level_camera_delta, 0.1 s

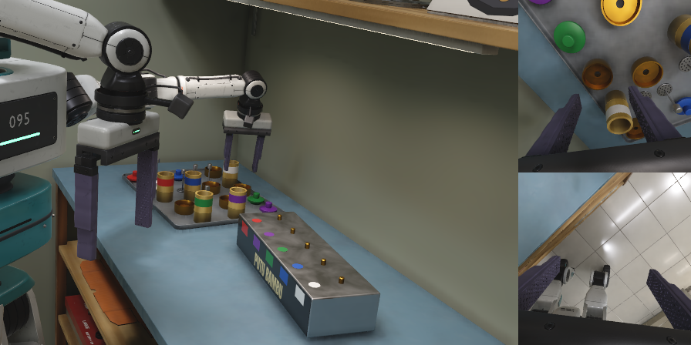R -164 376 879, 0 100 0, -38 0 -92, 128. L -1 548 1836, -5 96 29, -99 -1 -16, 70. Base. Camera 637, 3 29 96, 100 -9 0

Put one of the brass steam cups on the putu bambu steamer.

R500500500 L508535498500500500500 B500500500
